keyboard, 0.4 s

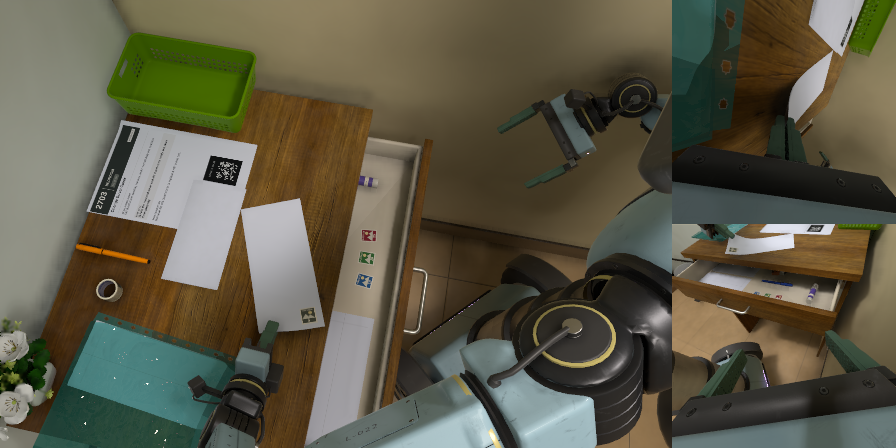R 340 886 462, -77 60 -24, -34 -7 94, 110. L -121 925 138, 19 55 81, 13 -83 54, 2. Camera 1059, -1 94 34, 100 1 0

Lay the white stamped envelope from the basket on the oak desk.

L> w1 z14
